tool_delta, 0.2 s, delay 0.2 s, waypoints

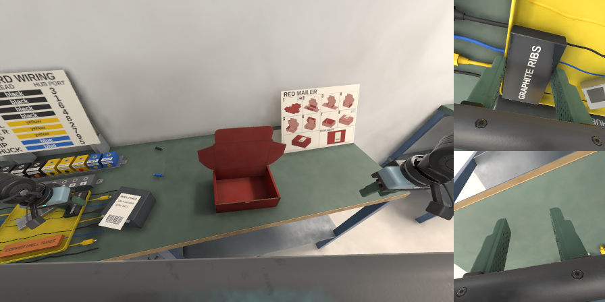R 428 413 244, -1 98 21, -100 -1 -3, 45. L -575 561 281, -4 96 27, -98 2 -22, 50. Base. Head -1 45. Camera 589, 0 71 71, 100 0 0

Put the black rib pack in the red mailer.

R499501499500500500500 L503505505498500502489 B500501500 E499500
